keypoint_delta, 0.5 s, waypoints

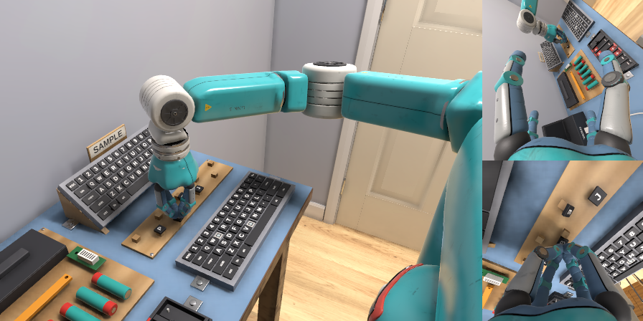R -107 467 504, 0 100 -1, 81 -1 -59, 0, tips 0 -6 124, 7 0 124, 0 7 124, -7 0 124. L -214 240 128, 12 53 84, 89 31 -33, 126, tips 0 73 123, 73 0 123, 0 -73 123, -73 0 123. Base. Camera 501, 1 58 82, 100 -2 0

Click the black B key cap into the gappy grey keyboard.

R493513503499501499499501499t500508496i490500495m500490495r510500495 L500500499499501500500500500 B500500500
